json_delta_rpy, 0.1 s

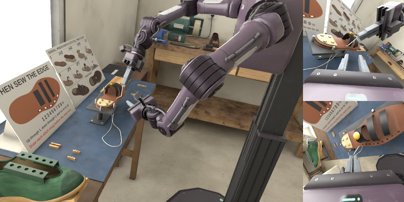R 547 40 198, 18 53 -83, -24 -80 -55, 1. L 491 90 142, 65 -74 -17, -59 -63 50, 29. Base. Camera 269 1064 646, 13 -89 -44, -97 -21 14

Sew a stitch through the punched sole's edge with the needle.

{"right": {"position": {"x": -1.8, "y": -1.4, "z": 0.1}, "rotation": {"roll": 3.8, "pitch": 1.2, "yaw": -1.3}, "grip": 0.00}, "left": {"position": {"x": -0.3, "y": -2.2, "z": 3.8}, "rotation": {"roll": -2.6, "pitch": 0.4, "yaw": -2.8}}}
